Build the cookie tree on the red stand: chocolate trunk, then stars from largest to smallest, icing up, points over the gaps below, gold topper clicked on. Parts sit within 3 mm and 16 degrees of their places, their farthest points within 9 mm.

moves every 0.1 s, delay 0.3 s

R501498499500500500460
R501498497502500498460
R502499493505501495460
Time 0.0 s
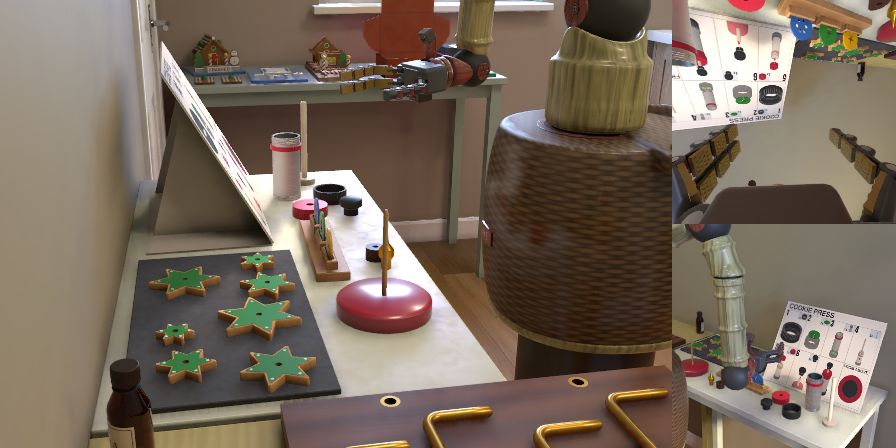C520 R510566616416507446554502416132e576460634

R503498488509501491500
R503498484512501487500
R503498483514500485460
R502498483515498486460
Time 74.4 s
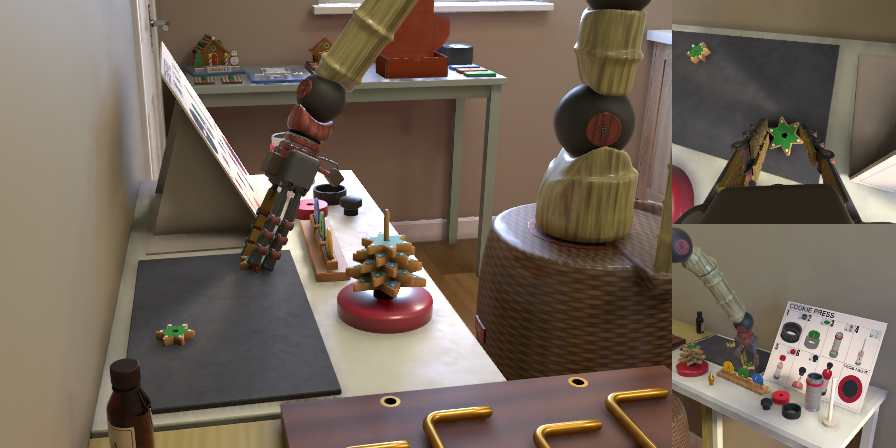C520 R465622548461587470455510589050e562484565

hold
hold
hold
hold
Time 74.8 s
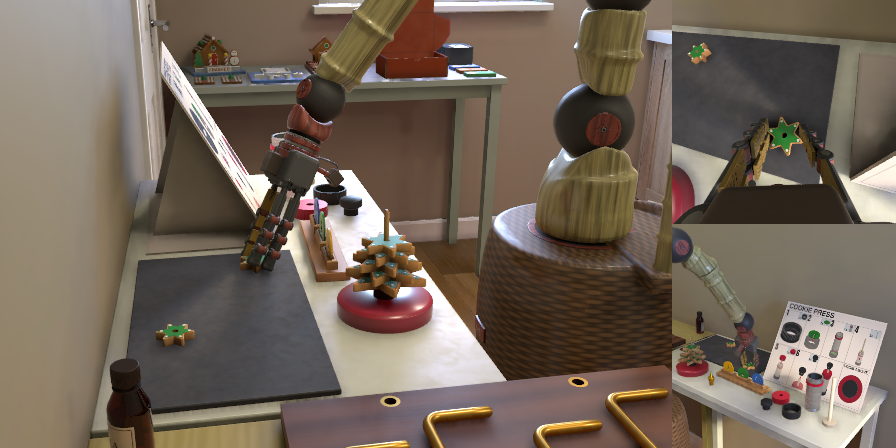C520 R465622548461587470455511589048e562484565

R501500501
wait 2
R501488501
R501474501
R501456500500500500500
R505447498
R513445492500503500500
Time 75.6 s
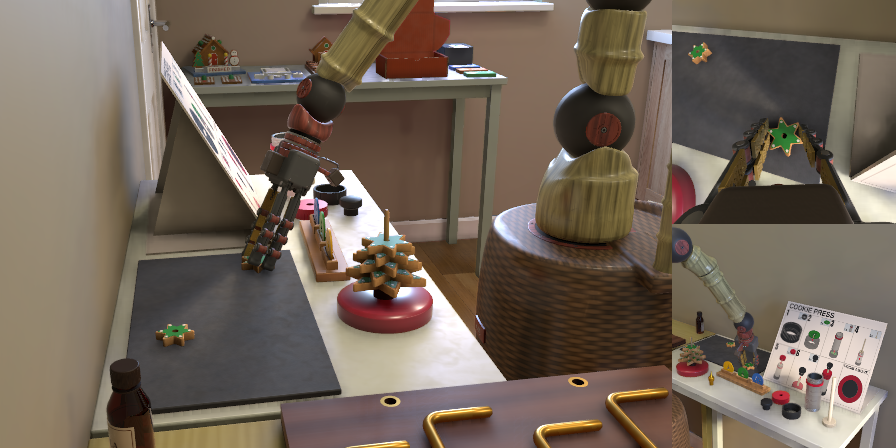C520 R465620548461587470455511589048e564481565

R522450484500505500500
R531457477500507500500
R536464473499508499500
R540471470499509499500
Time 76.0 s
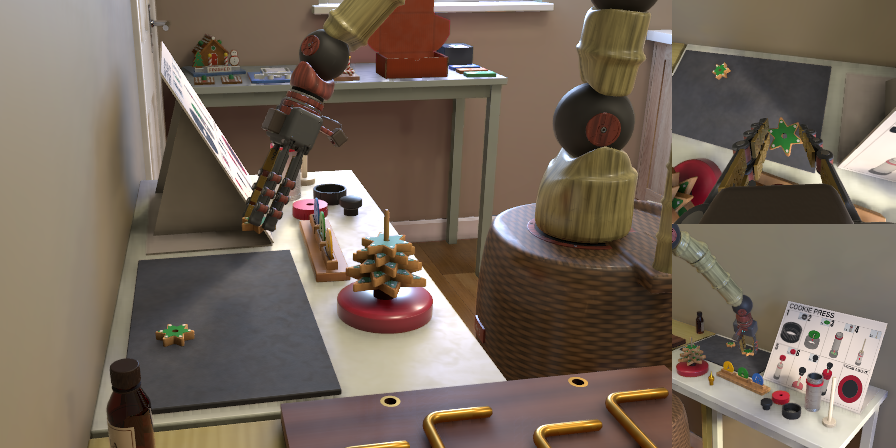C520 R469599546460587471458510590048e579471563

R542476469499510499500
R543481469500510500500
R544485469499509500500
R543490469499509499500
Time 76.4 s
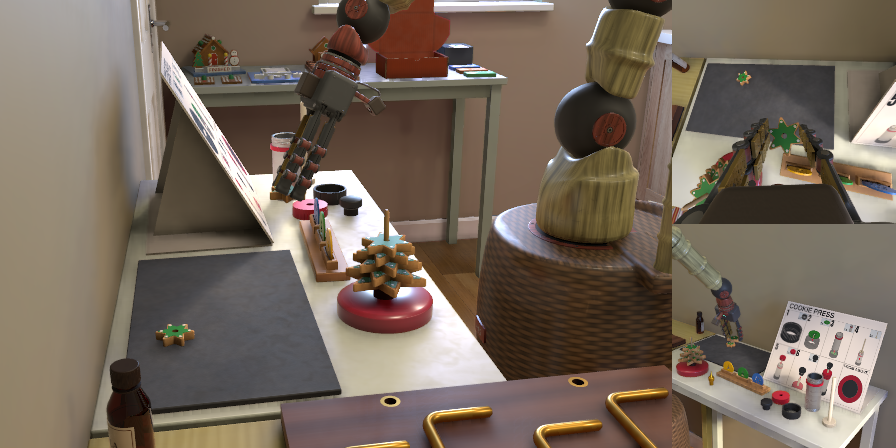C520 R484586534457587476470510595048e600464562

R542494469499509499500
R539497470499509499500
R538499472499508499500
R531501478499506499500
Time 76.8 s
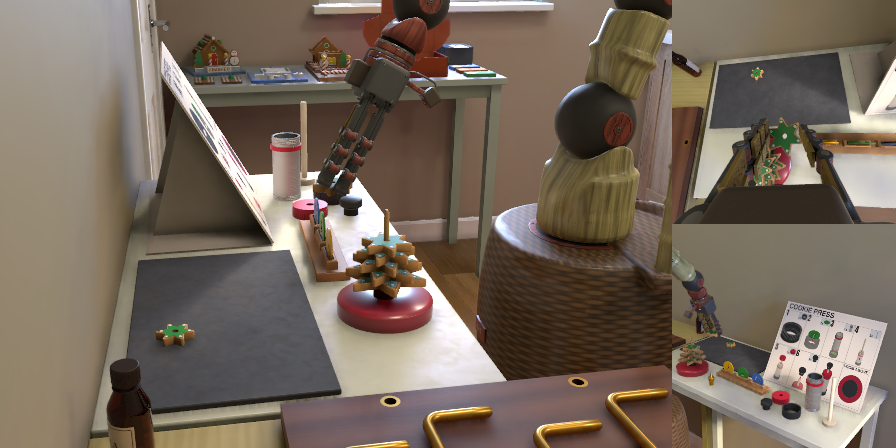C520 R501581522454587483483510598048e614463567

R521501485499504499500
R512502493499502499500
R505500498500501500500
hold
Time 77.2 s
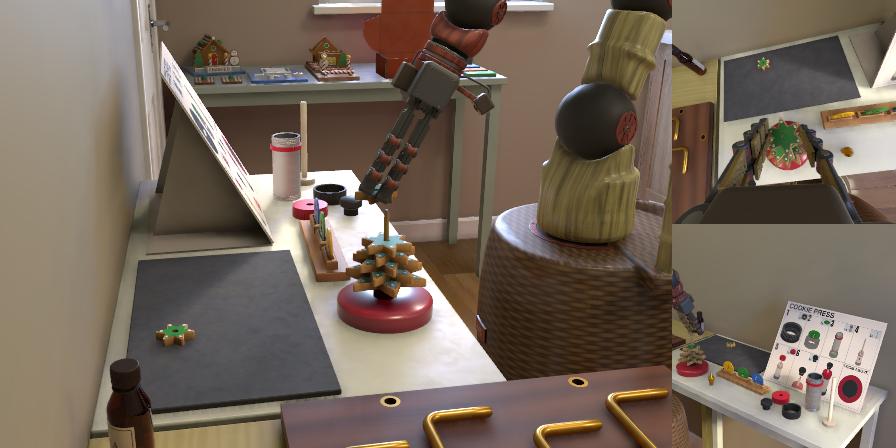C520 R515581511452587488494511599048e618464572

hold
hold
hold
hold
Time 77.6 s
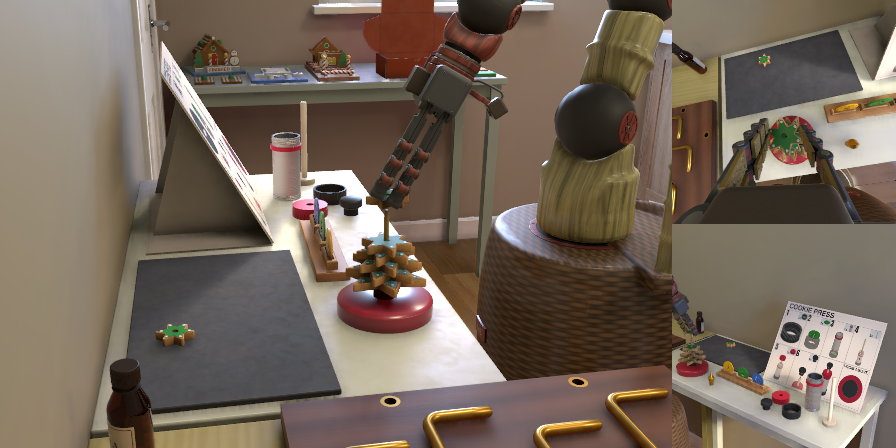C520 R517582510452587488496511599048e618464573

R501498502
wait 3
R501502501
R501506502
R500507502
R500506501
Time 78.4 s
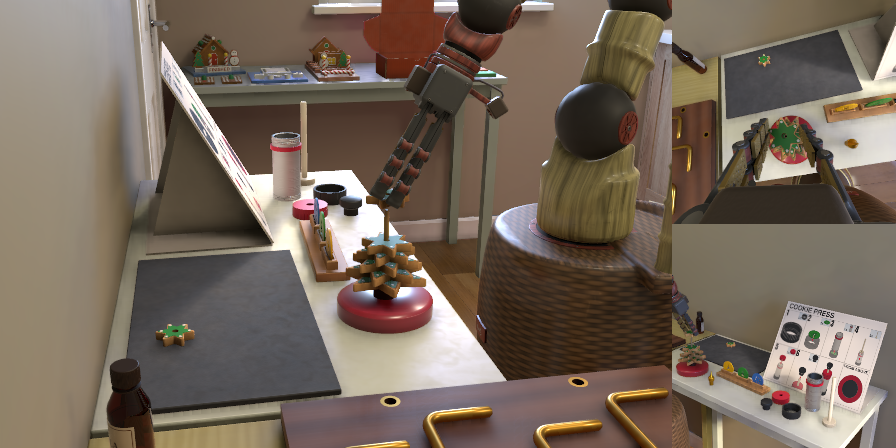C520 R517582510452587488496511599048e617464572

R501507501
R502510501
R502513501
R501515501
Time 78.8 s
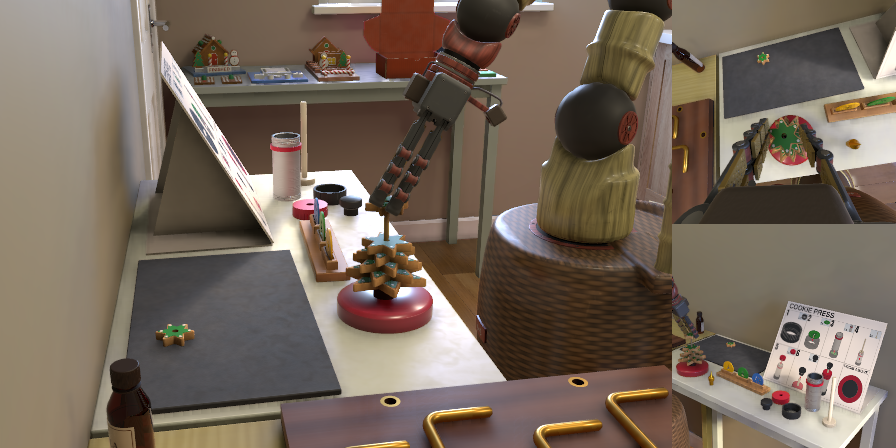C520 R516585510452587488496511599048e616465571

R501516502
R501514501
R501510501
R501506501
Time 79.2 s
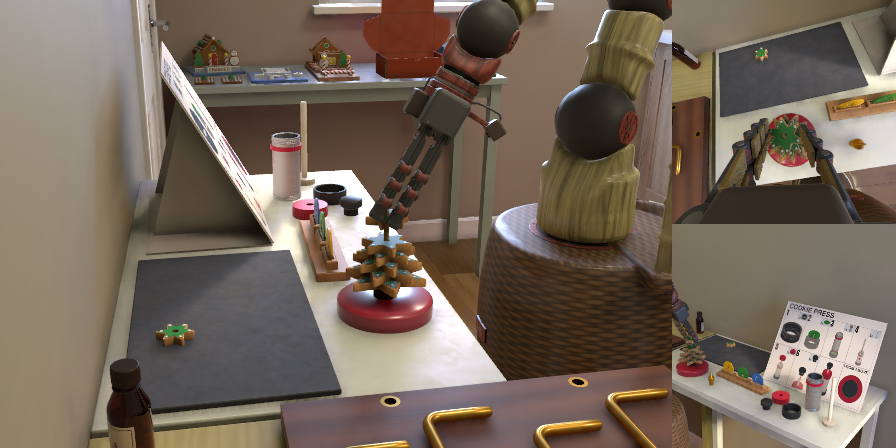C520 R517591510452587489496511599048e612466568

hold
hold
R501499502
hold
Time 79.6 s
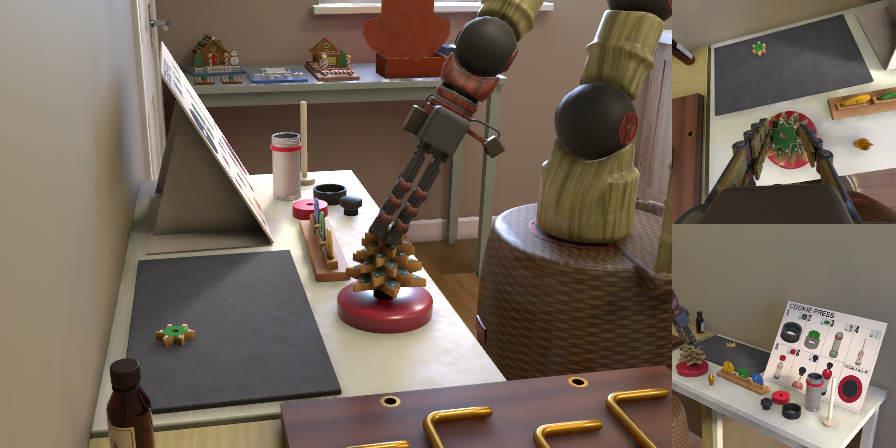C520 R516596510452587488496511599048e611467567

R501499501500500500510
hold
hold
hold
hold
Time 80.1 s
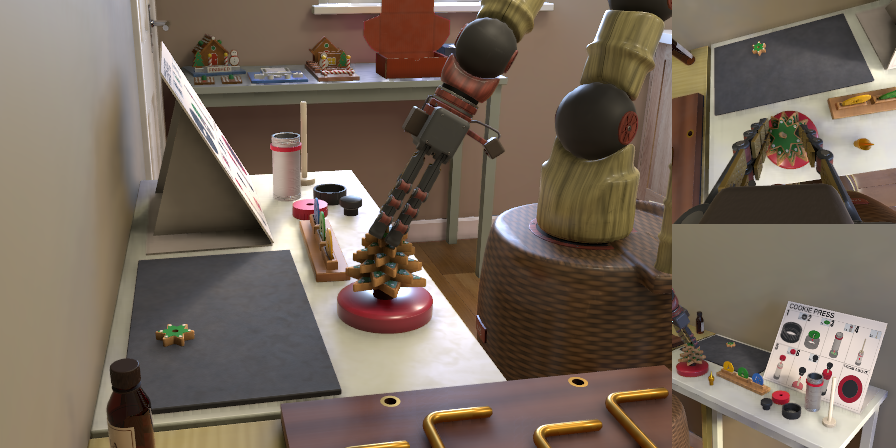C520 R517596510452587488496511599049e611467567

hold
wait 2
R498490501500499500500
R493482501500497500500
R480481500499493500500
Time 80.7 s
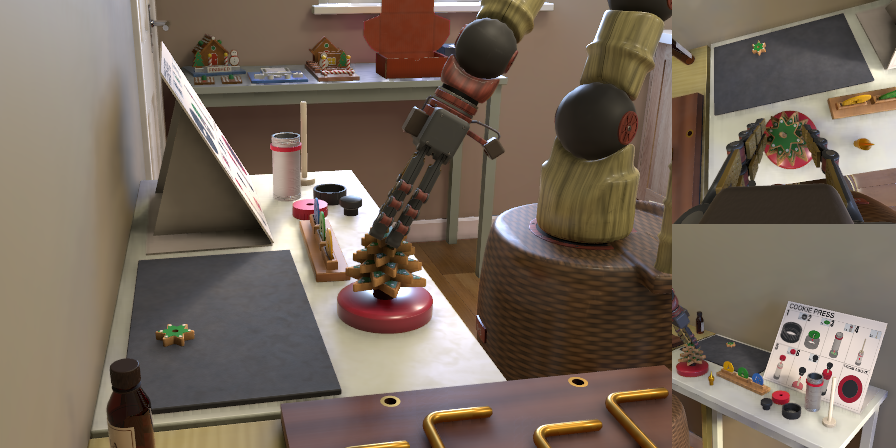C520 R517596510452587488496511599058e610467567

R467486499499489499500
R459490498500487500500
R458492496500487501500
R461494496500487501500
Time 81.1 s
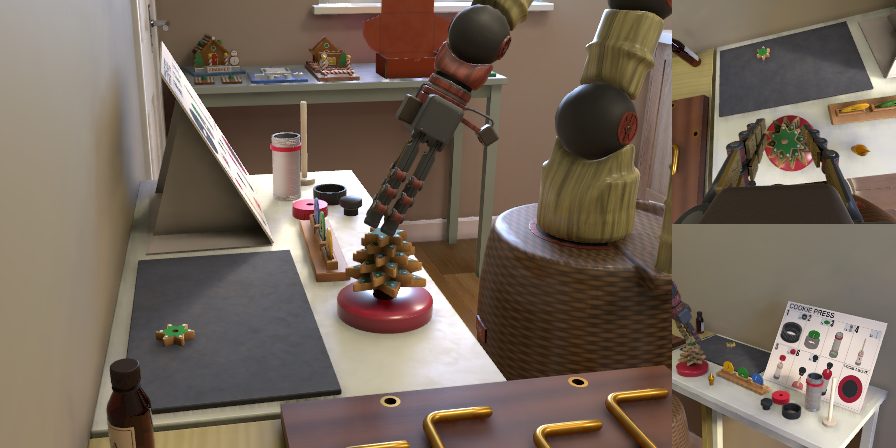C520 R511590510453587484489512599058e607463564

R459494494500485501500
R455497491500483501500
R451500487500482501500
R450504484499482501500
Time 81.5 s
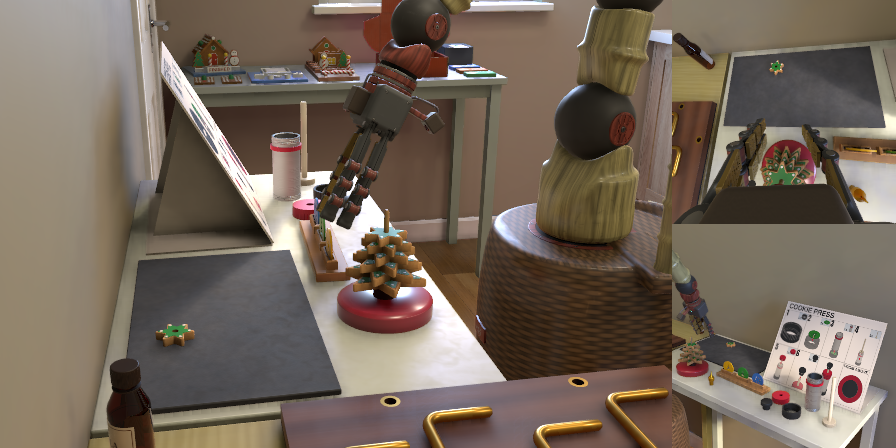C520 R494588508458587476470512595058e594462558

R451507481499481501500
R453510480499481501500
R456513478500482501500
R458518476500483501500
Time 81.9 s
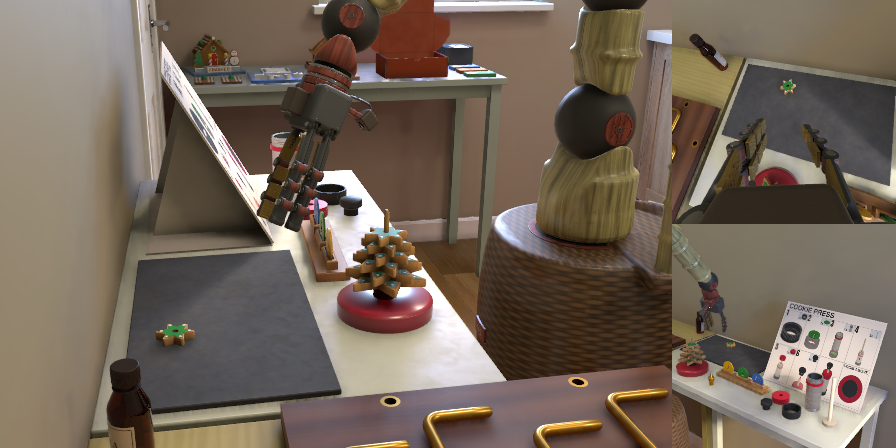C520 R473589502465587466448512584058e573468552

R462524475499484501500
R466530476499485501500
R475535482499489501500
R486539489499493501500
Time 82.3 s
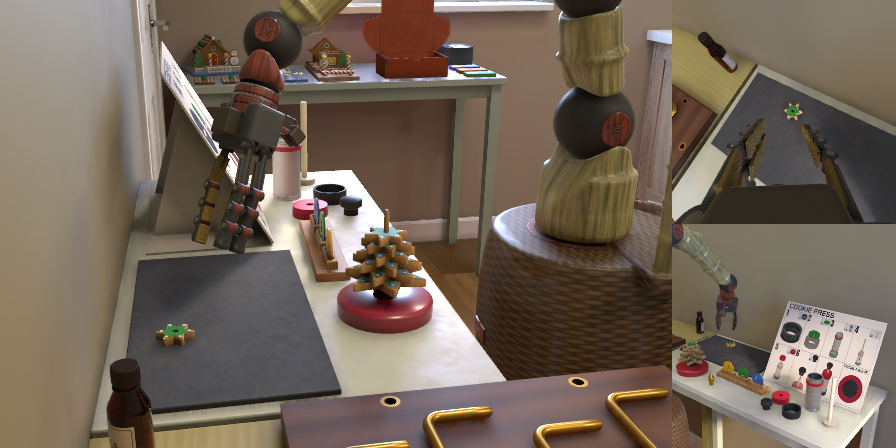C520 R453596492475587458428512568058e551479546

R496534495
R501524499
R503512500500500501500
R502505501
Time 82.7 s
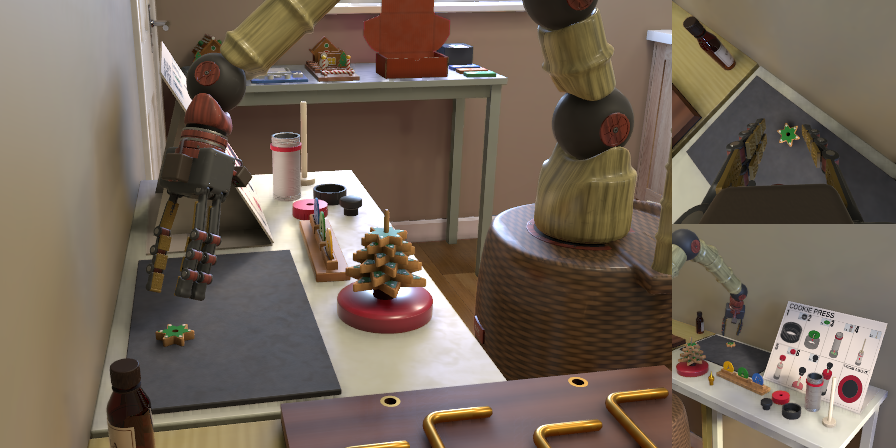C520 R443612485482587454419513557058e537491542

hold
hold
R501499501
R501505501
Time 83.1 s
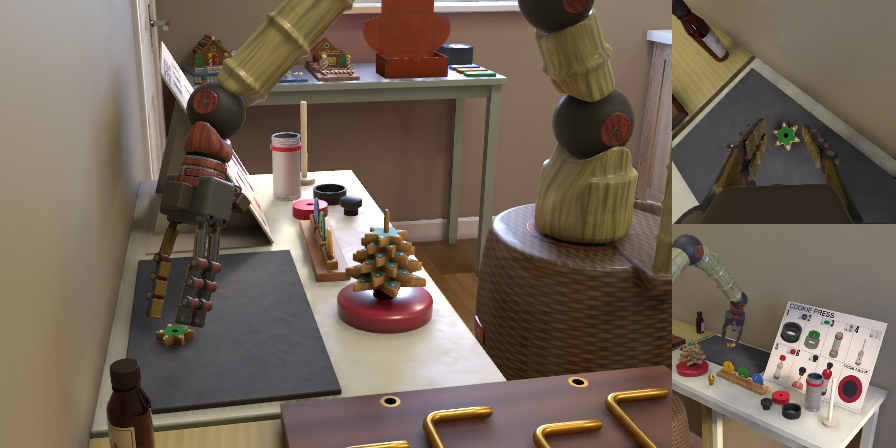C520 R443617485481587454419512557058e536492541

R501512502
R501513502
R500507501
R501501501
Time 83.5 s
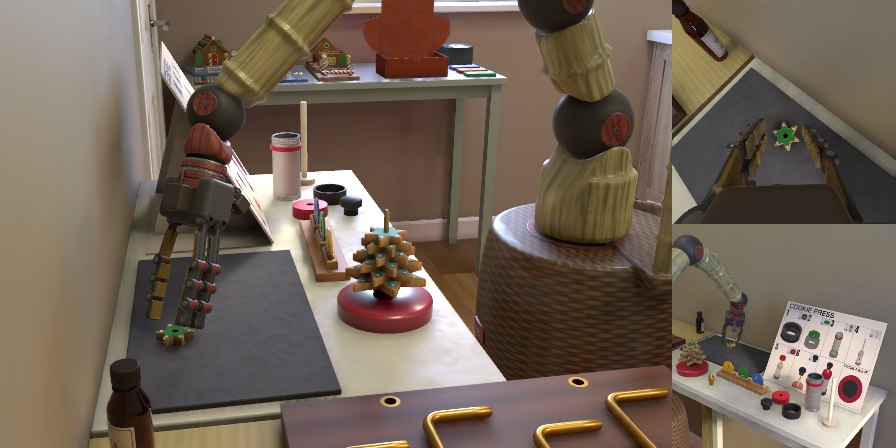C520 R443619485481587454419512557058e535494541

hold
hold
hold
R501499501500500500480
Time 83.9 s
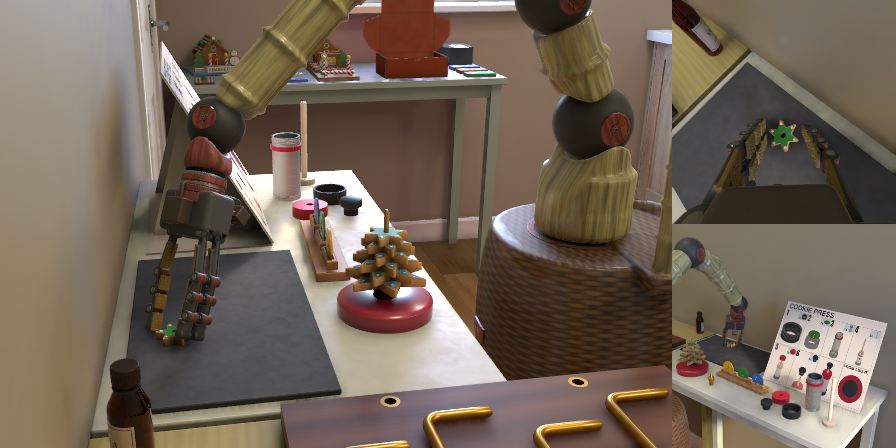C520 R443622485481587454419512557058e534495540

hold
hold
hold
hold
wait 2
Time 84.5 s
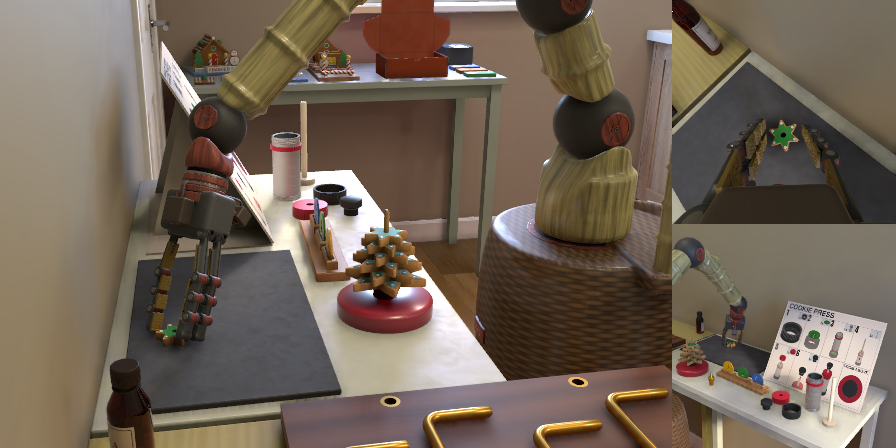C520 R443622485480587455419511557058e534495540

hold
hold
hold
R501499501500500500495
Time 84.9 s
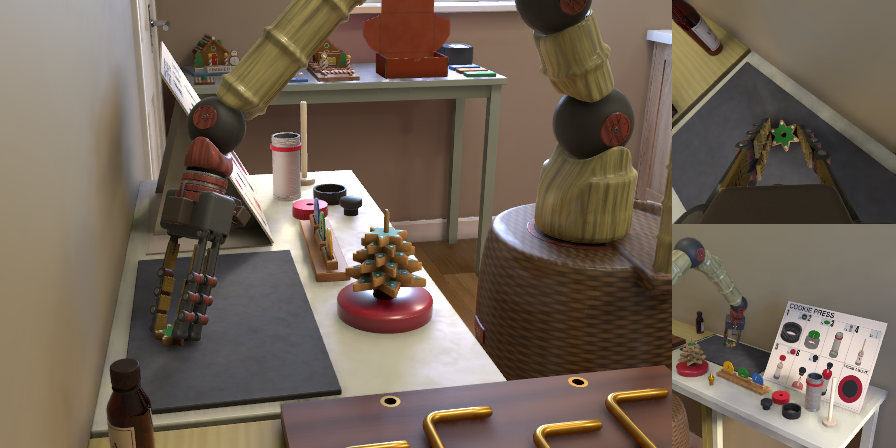C520 R443622485481587454419512557042e534495540

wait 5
R501487501
R501473501
R502454502
R507447504500501500500
R517446507500503500500
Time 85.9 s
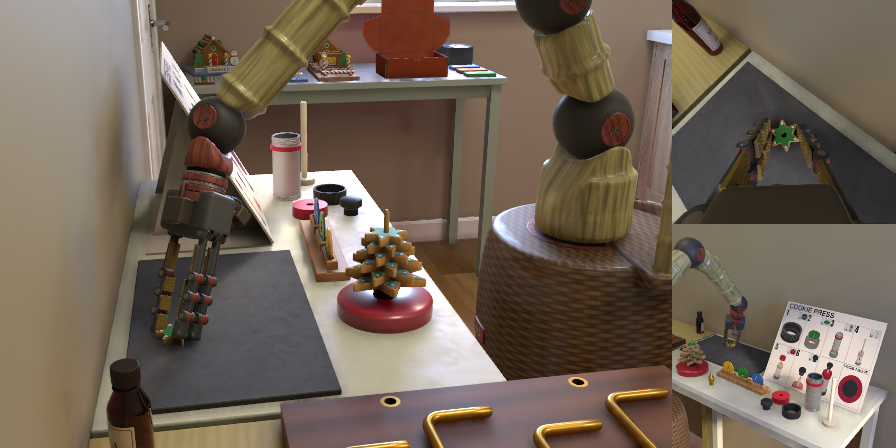C520 R443619485481587454419512557042e536492541

R530452511500504499500
R540460515500505499500
R545467517500506499500
R549474518500507499500
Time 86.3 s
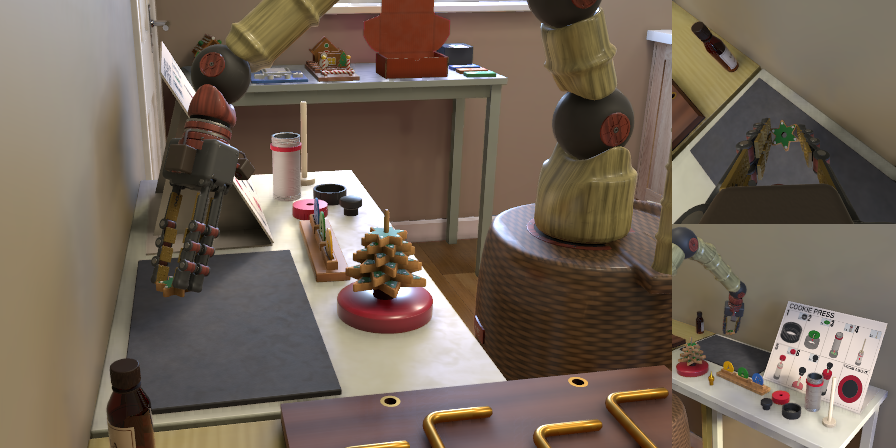C520 R448599487479587455420512559042e549481545

R551478519500507499500
R552482520500507500500
R553486520500507499500
R554489520501508499500
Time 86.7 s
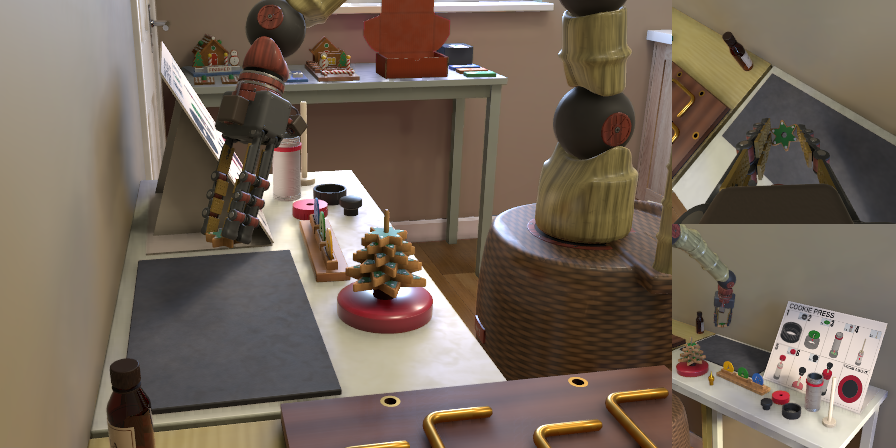C520 R467587493475587457426512566042e571470551

R554491520501508499500
R554494520500508499500
R554497521500508499500
R550500519500507499500
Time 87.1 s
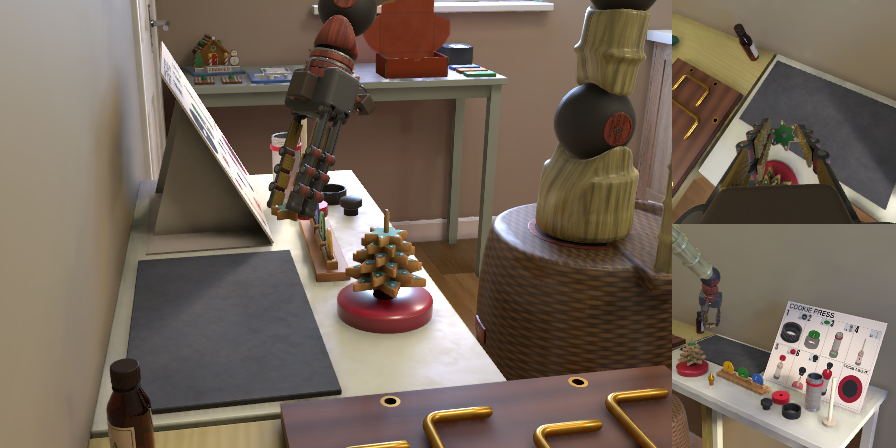C520 R488582501470587460434512574042e594464559

R544501516501506499500
R531502512501504499500
R518501508500503499500
R508501504
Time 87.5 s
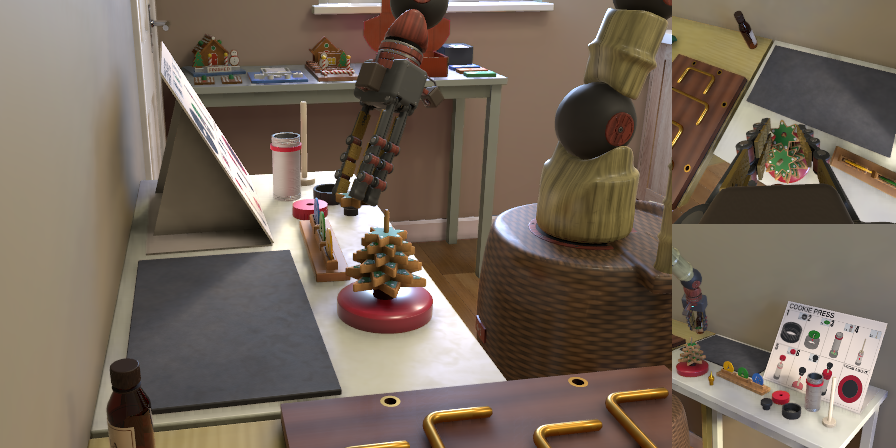C520 R510581508466586463442512581042e615463567

R503500502
hold
hold
R502501501
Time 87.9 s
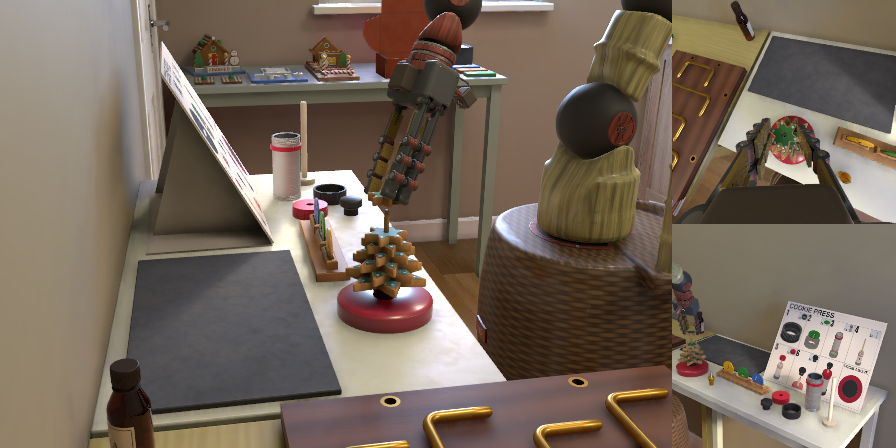C520 R516582511466587464446513583042e620464569

R502504500
R502506500
R501507501
R501508502
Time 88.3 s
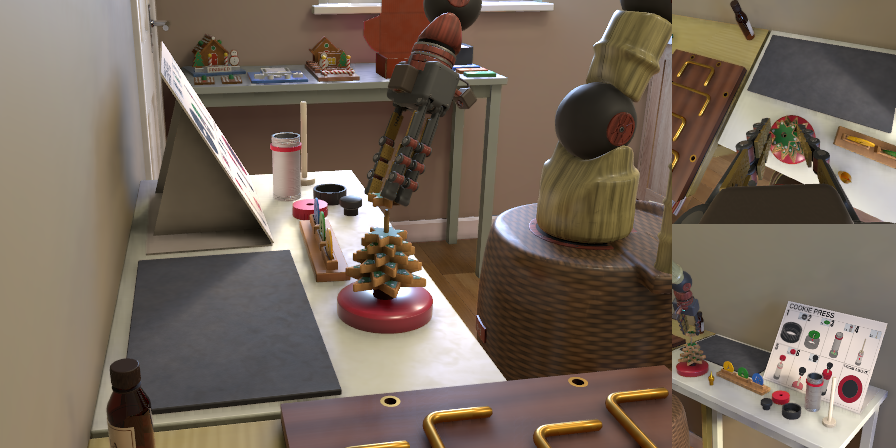C520 R516583510466587464446513583042e619464569

R501509502
R502512501
R501513501
R501512501
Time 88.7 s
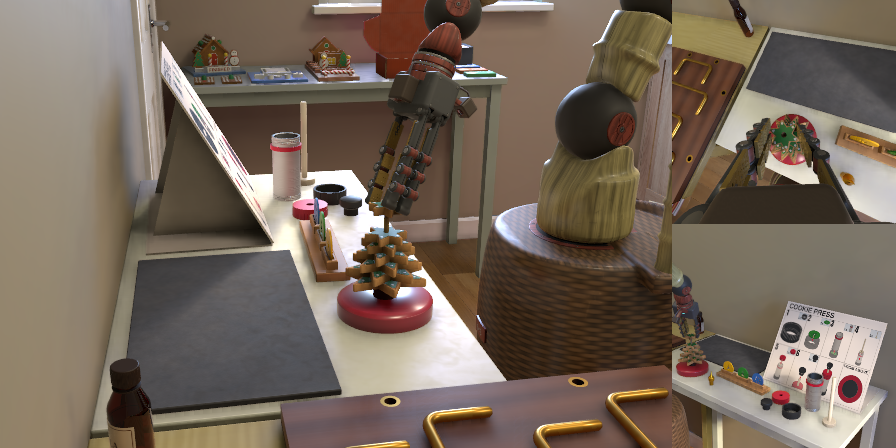C520 R517586510466587464446513583042e617464568

R501507501
R501503502
hold
hold
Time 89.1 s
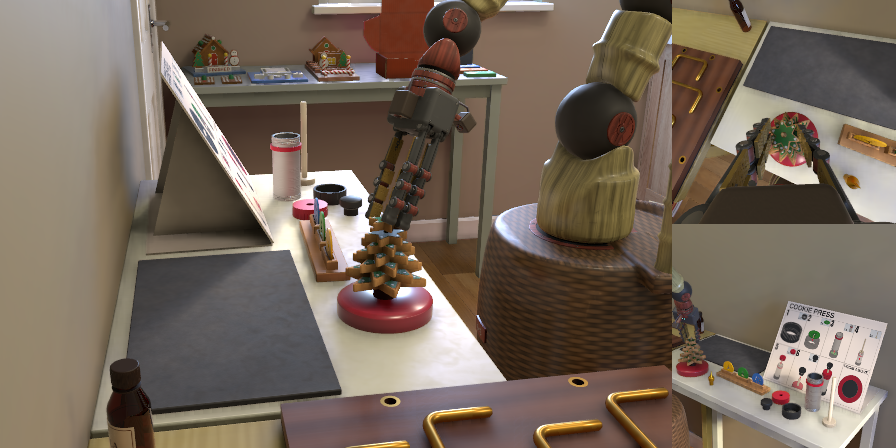C520 R517592510466587464446513583042e614465566

hold
R501498501500500500513
hold
hold
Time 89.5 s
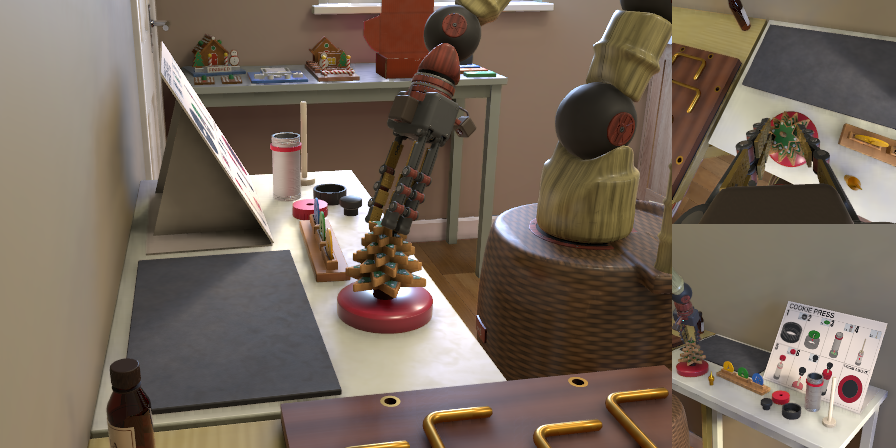C520 R517593510466587464446513583042e613465566

hold
hold
hold
hold
hold
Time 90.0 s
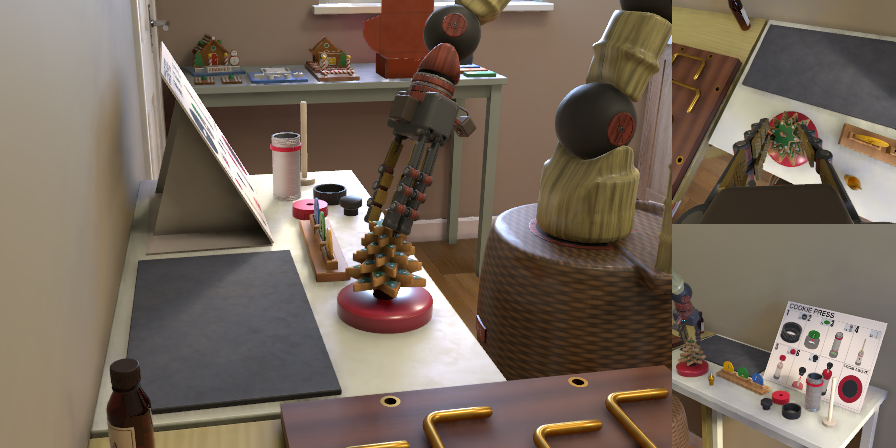C520 R517593510466587464446513583054e614465566

R502490502500500500486
R504482506501501500500
R512478520503504499500
R520481535505507497500
R520487546506509496500e538505509
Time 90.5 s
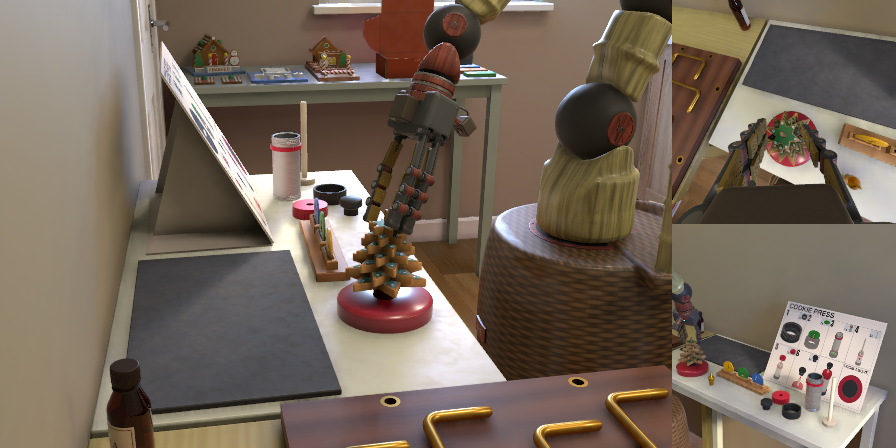C520 R517590511466587465446512583055e616464567

R515494551507510496500e531508502
R506503552507510496500
R499511552507510496500
R493521548507509496500
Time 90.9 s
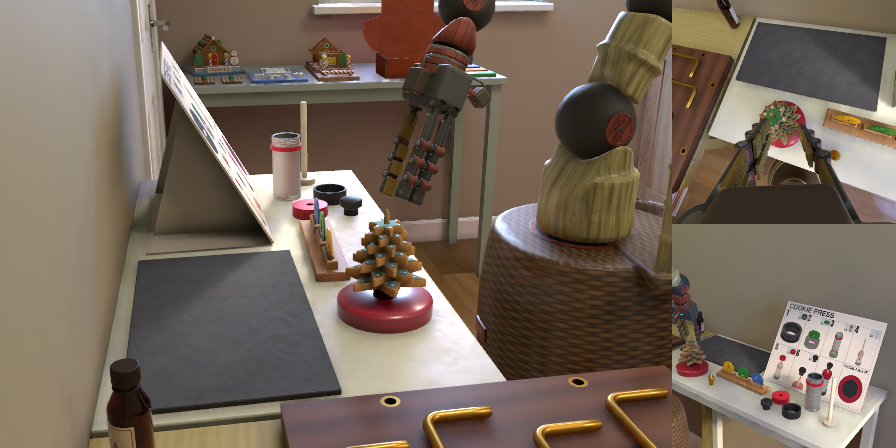C520 R524584525466590473454509589041e632466571

R489528543507508496500
R490533531505506497500
R494534519503504499500
R498527509502502500500
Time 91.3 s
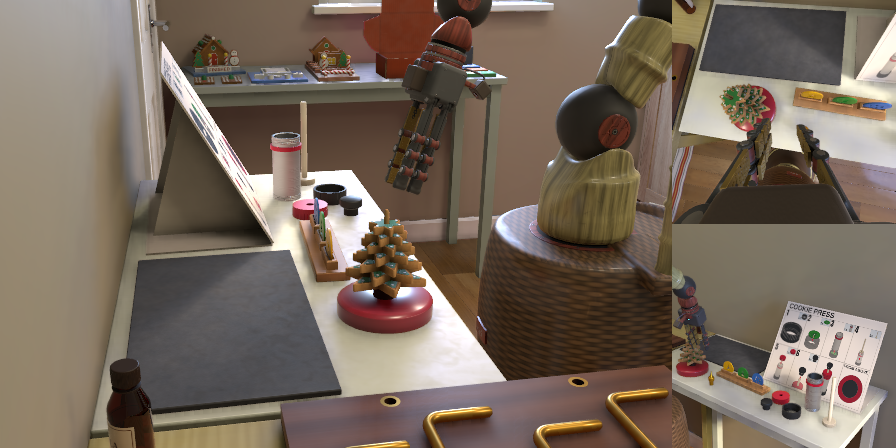C520 R523590544468594485466503594041e628465565

R501518504
R502509502
hold
hold
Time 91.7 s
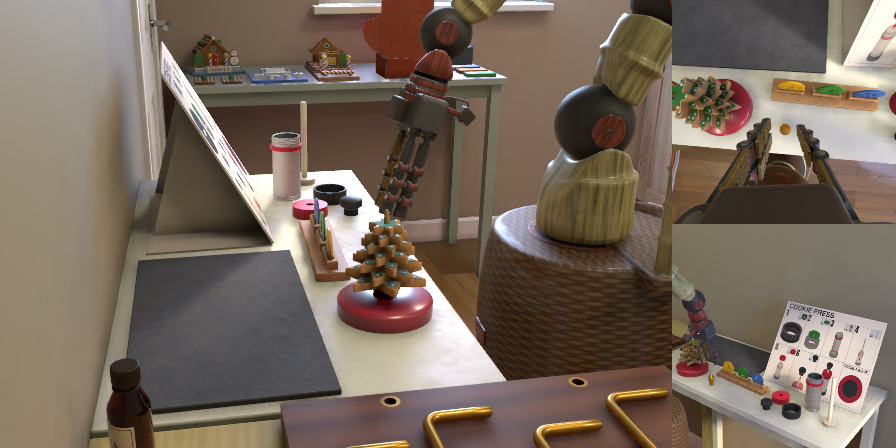C520 R520602551470595490471501596041e616465563

hold
R501518501
R501535500
R501539501500501500500
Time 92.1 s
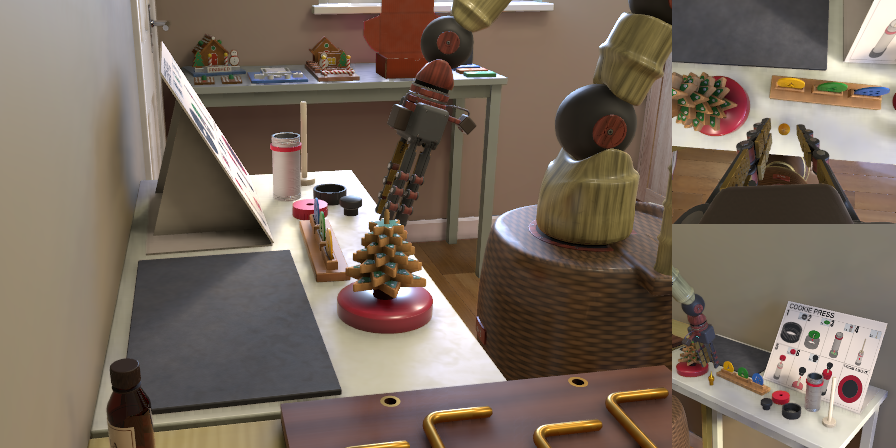C520 R521604551469595490471500596041e615465563

R501528501
R502517501
R503509501
R502504501
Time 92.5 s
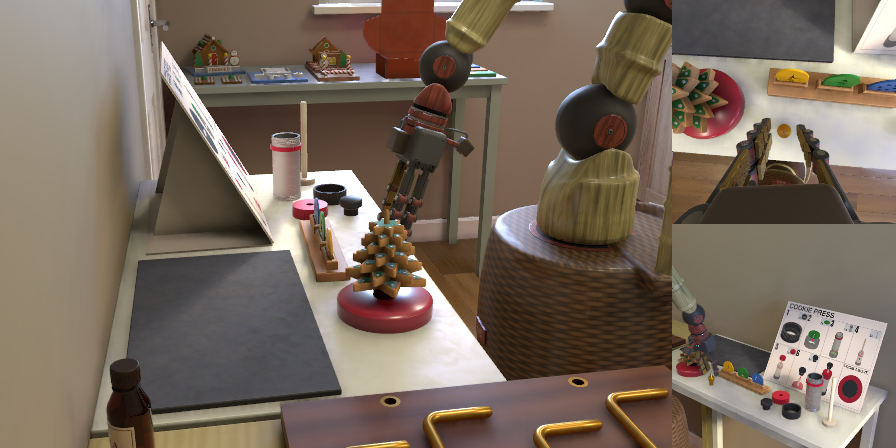C520 R520617551470595491472500596041e602467562

hold
hold
hold
R501498501500500500460
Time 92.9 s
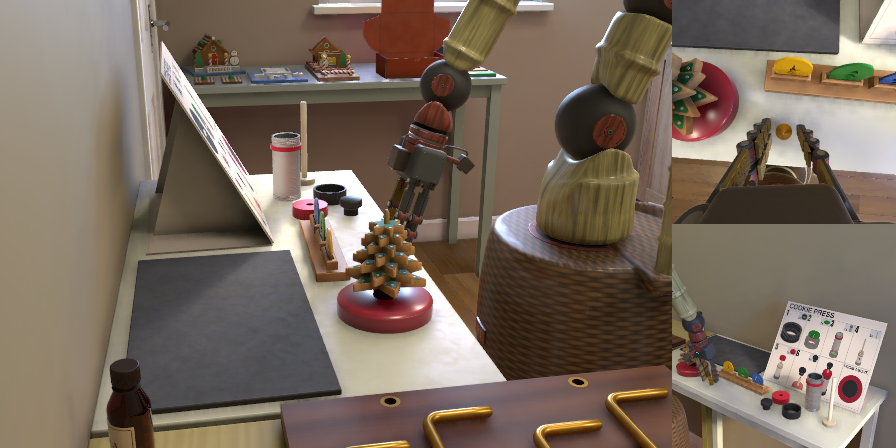C520 R521621551469595491472500596041e600469562

hold
hold
hold
hold
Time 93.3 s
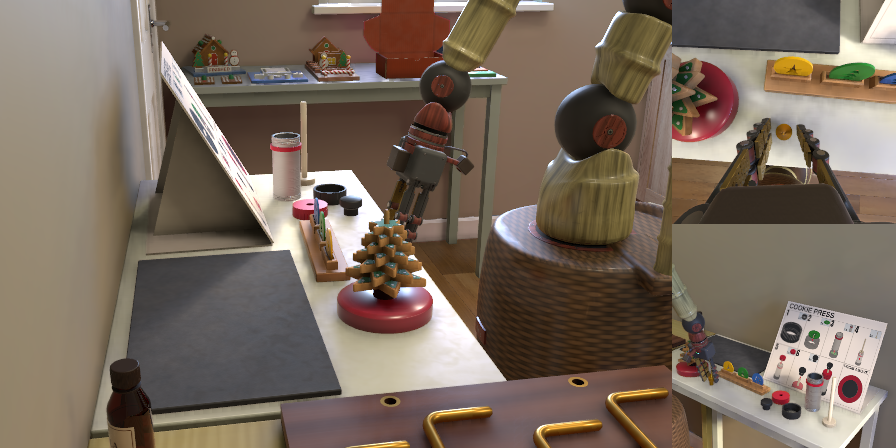C520 R521621551469595491472500596041e600469562

hold
hold
hold
hold
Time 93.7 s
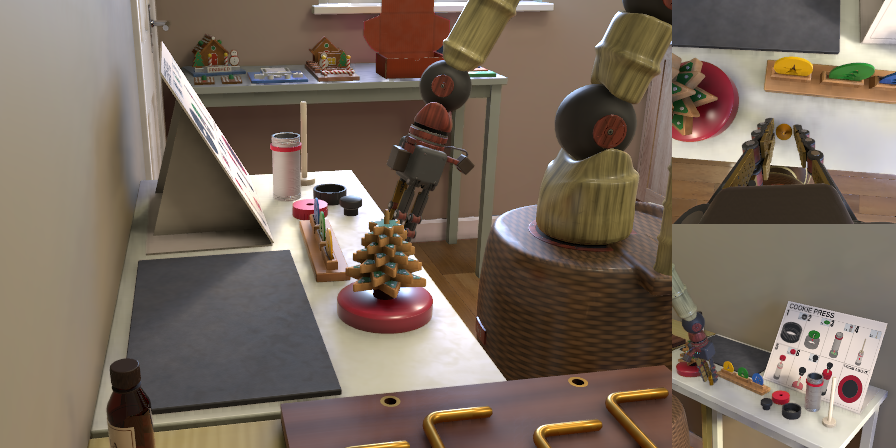C520 R521621551469595491472500596025e600469562

hold
hold
hold
R501488501
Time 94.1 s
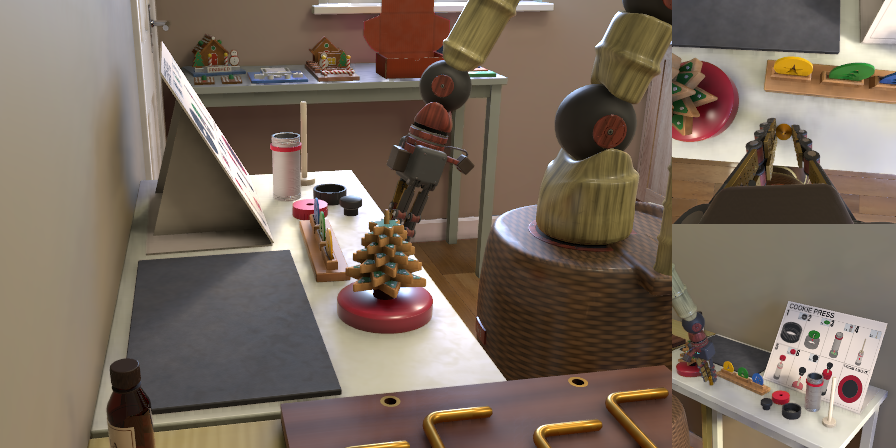C520 R521621551469595491472500596024e600469562

R501475501
R500460501
R500452500
R499447494
R500449487
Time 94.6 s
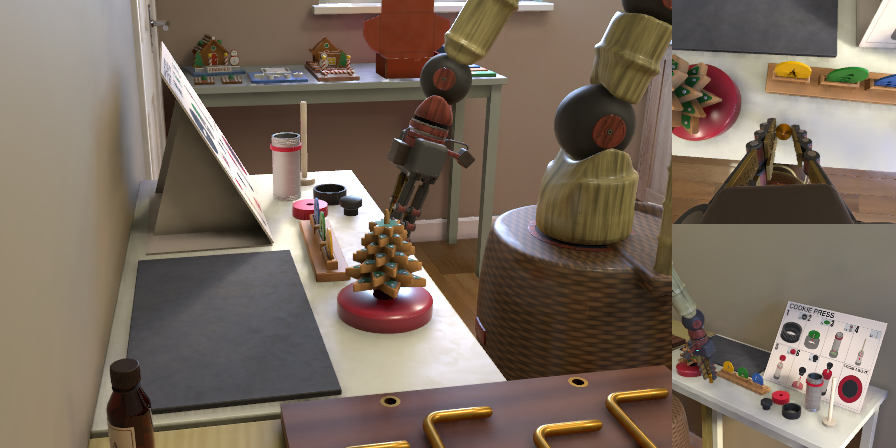C520 R521614551469595491472500596024e608466563

R498452478
R498457470
R497463462
R497470456
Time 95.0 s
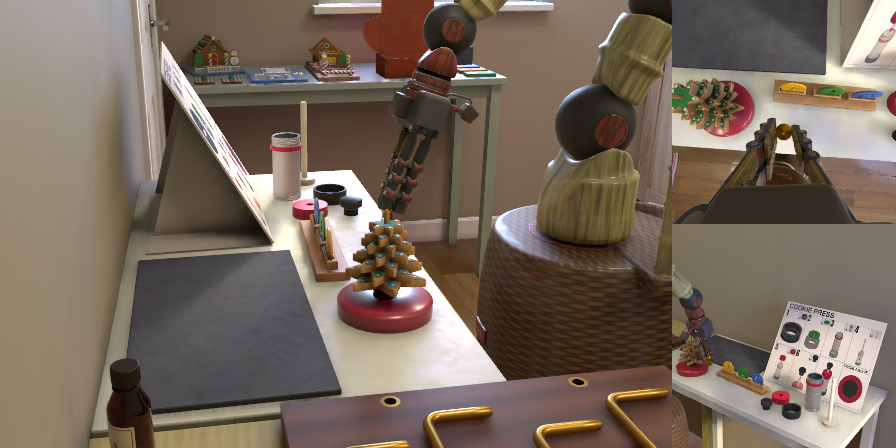C520 R521594547469595491472499596024e624464566

R497477451
R497484450
R498492453
R498497460
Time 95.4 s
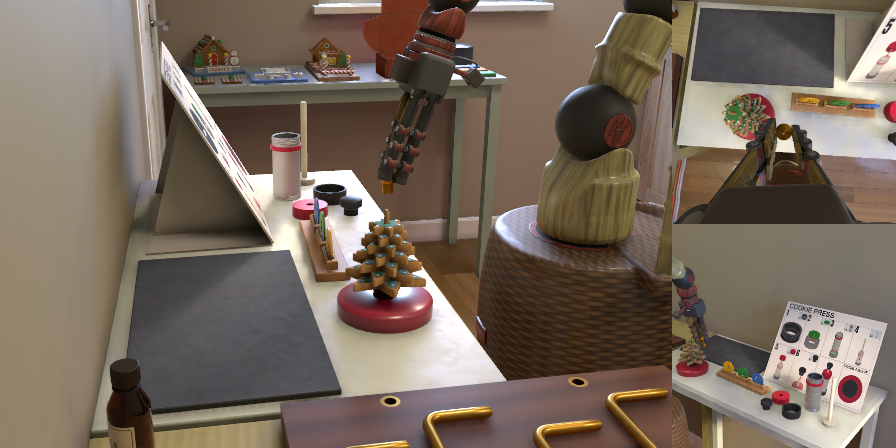C520 R519580531469595492472499596024e624463571

R500501472
R501502483
R501501493
hold
